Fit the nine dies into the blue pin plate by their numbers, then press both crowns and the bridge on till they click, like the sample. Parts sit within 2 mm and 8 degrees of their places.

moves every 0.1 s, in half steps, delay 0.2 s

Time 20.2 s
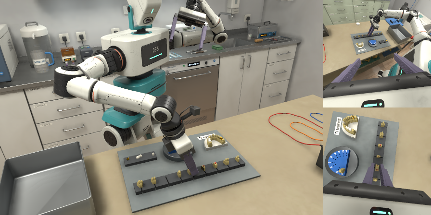C528 R524638402533594511530500405021e431561417 L528561521477568430405469501128e584567605

R500500500500500500494
hold
R500500500500500500494
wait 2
R500488500
R500474500
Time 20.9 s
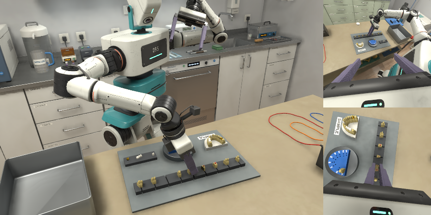C528 R524638402533594511530500405015e431561417 L528561521477568430405469501128e584567605

R500464500
R500458503500498500500
R495456510498490501500
R492458518497478503500
R488468526497470505500
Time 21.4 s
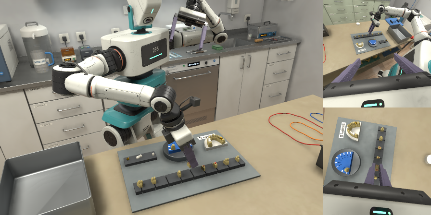C528 R524629403533594511532500405015e431559418 L528561521477568430405469501128e584567605

R486478530497466505500
R485484532497466505500
R484488530498466504500
R484490530500464503500e504490502
R485494532500464503500
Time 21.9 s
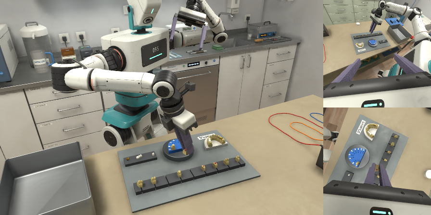C528 R521622410525595516558498419015e431557418 L528561521477568430405469501128e584567605

R485494532500464503500
R485496532500464503500
R484498530501466502500
R484500530504466502500
R484500530504464502500
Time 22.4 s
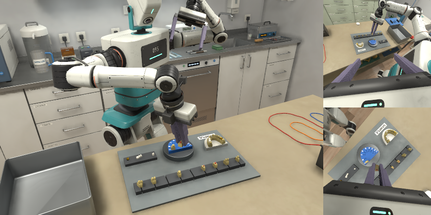C528 R516620419516596523582500443015e431556418 L528561521477568430405469501128e584567605

R485500532503464500500
R485502532503466500500
R484504530504466499500
R485506529506466498500
R487508527506468498500e503496500
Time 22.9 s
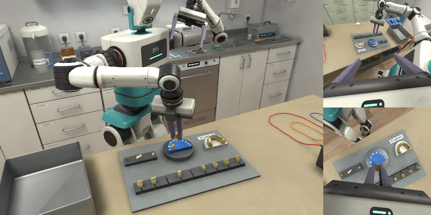C528 R512621427507595530597501474015e432556418 L528561521477568430405469501128e584567605

R488512523504474499500e507500499
R493514517503482500500e504504499
R494522508503490500500
R498524501
R499520498
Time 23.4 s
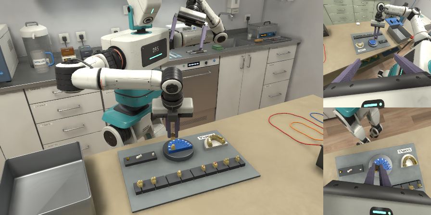C528 R509624434500594535600500499015e434557418 L528561521477568430405469501128e584567605

R500512497
R500506500
hold
hold
hold
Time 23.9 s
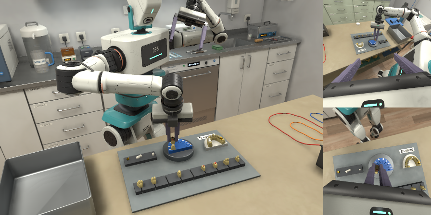C528 R508628434500594535600500499015e434558417 L528561521477568430405469501128e584567605

hold
R500502500
R502506499
R502506499
R500506500499500498500
R499504498
R500504497
R500506497
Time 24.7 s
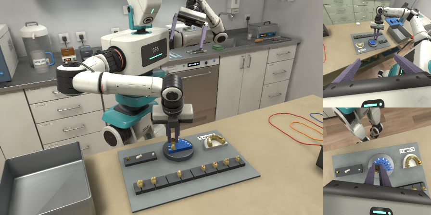C528 R509629433501594535600500499015e434559417 L528561521477568430405469501128e584567605

R500508500
R500510500
R500510500
R500510500
R500512500
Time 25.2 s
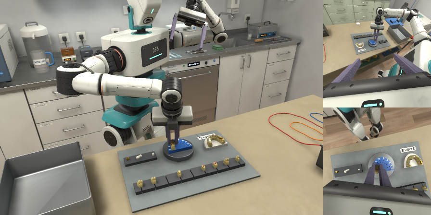C528 R509631433501594535600500499015e434560417 L528561521477568430405469501128e584567605

hold
hold
hold
R500502500500500500515
R502500499500500500504
hold
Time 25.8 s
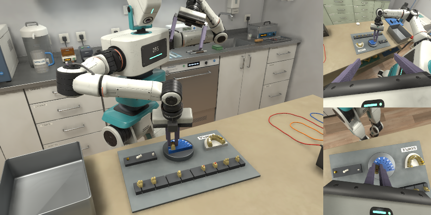C528 R508632433501594535600500499015e434560417 L528561521477568430405469501128e584567605

R500500500
R500500500500500500492
hold
R500500500
R500500500500500500497
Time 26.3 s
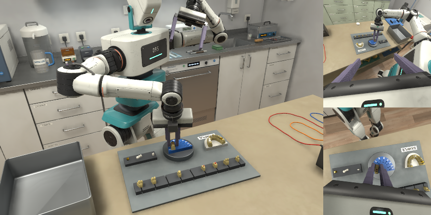C528 R509632433501594535600500499019e434560417 L528561521477568430405469501128e584567605

hold
hold
R500488500
R500474500
R498466501
R502464499500502500509
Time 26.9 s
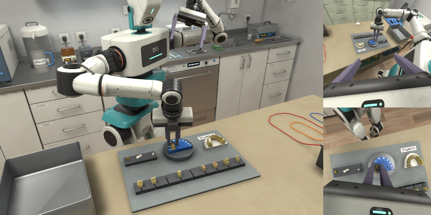C528 R509631433501594535600500499019e434560417 L528561521477568430405469501128e584567605

R516470494498510501500
R528480489497520503500
R539488484494528502500e521480503
R547492481494534502500
R548494479496536501500
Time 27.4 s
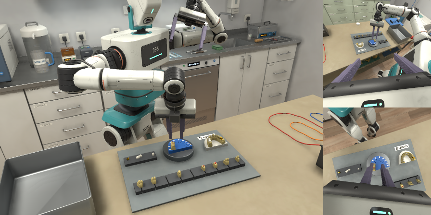C528 R513623431503594533599501488028e435557417 L528561521477568430405469501128e584567605

R548496479497536500500
R548498479497536500500
R548500479496536498500
R548500479496536498500
R548500479499536498500
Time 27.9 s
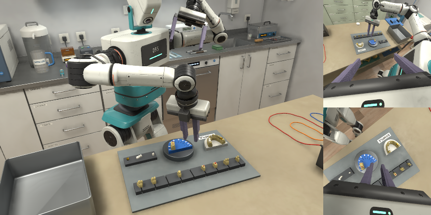C528 R526622426512596526589501455028e443554418 L528561521477568430405469501128e584567605

R548502479500538497500
R548504479500538497500
R548504479500536497500
R550504478499536496500e526492506
R550506478500536494500e526492506
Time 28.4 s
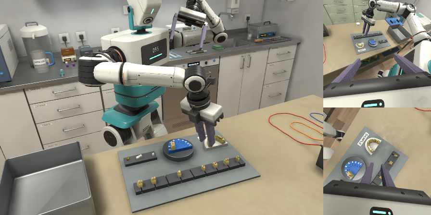C528 R540622420522596520568500426028e450553419 L528561521477568430405469501128e584567605

R548508479503536495500
R544512480503532495500
R539514484502528496500
R531518487502524496500
R521522490502516496500
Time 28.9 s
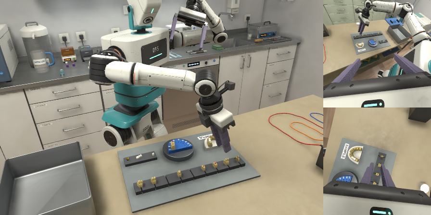C528 R553625414531594513540500408028e458553421 L528561521477568430405469501128e584567605

R510522494500508497500
R504518499
R501512502
R500504500
hold
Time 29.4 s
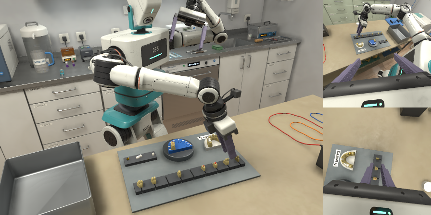C528 R557630413534593511530500405028e461555421 L528561521477568430405469501128e584567605

hold
hold
R500516500
R500534500501500502493
R499534498
R500524500
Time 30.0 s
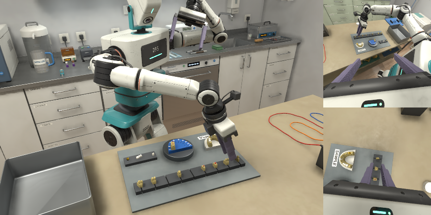C528 R557633413534594511530500405028e461556421 L528561521477568430405469501128e584567605

R500514500
R500508500
hold
hold
R498500501500500500492
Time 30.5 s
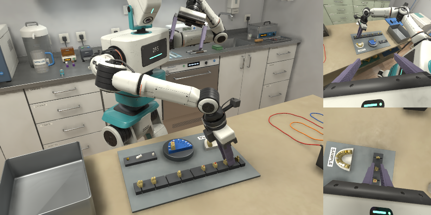C528 R557638412533594511530500405021e462559421 L528561521477568430405469501128e584567605

hold
R500500500500500500494
hold
R500500500500500500494
hold
hold
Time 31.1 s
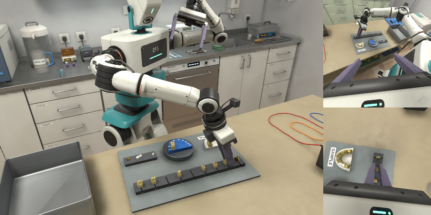C528 R557638413533594511530500405015e462559421 L528561521477568430405469501128e584567605

R500488500
R500476500
R500464500
R498456501
R482452510498492501500
R465454520498482501500
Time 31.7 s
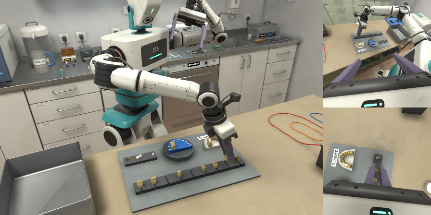C528 R557632413534594511530500405015e462557421 L528561521477568430405469501128e584567605

R447464530500474503500e456478495
R435474538500468503500
R432482540500466503500
R430488542501466504500
R430494542501466504500
